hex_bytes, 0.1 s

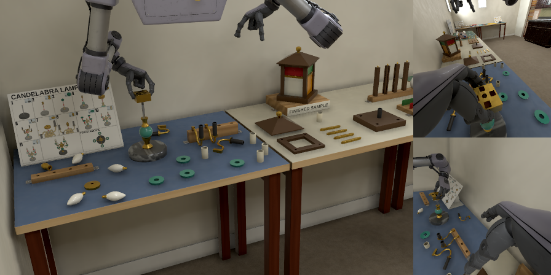R 153 392 1902, -24 95 -22, -78 -5 63, 96, tips 15 -12 123, 26 105 124, 5 106 125, -11 40 66, -27 38 60. L -284 572 1773, 19 87 -46, -92 0 -38, 52, tips 15 -12 125, 23 -79 125, 5 -79 125, -12 -43 56, -28 -41 51. Base. Camera 831, -2 40 92, 100 5 0

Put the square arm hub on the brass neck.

8008008008008008000008008008008008008008008008008008008008008008007F580380F8008008009B0800800800800800800800800800800800800800800800800800800
